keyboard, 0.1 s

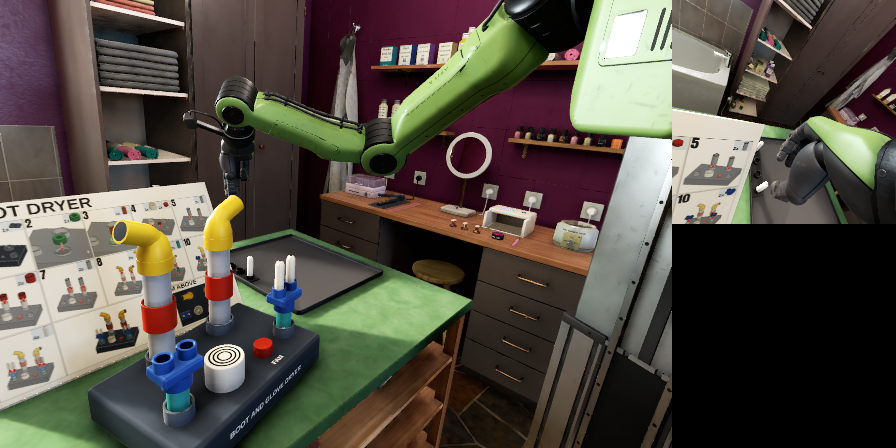R -216 191 787, 1 100 2, -25 -2 97, 29, tips 15 25 124, 24 69 125, 6 69 126, -10 40 66. Base. Camera 431, 2 30 96, 100 -7 0

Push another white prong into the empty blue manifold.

> d2 f20 w12 e2
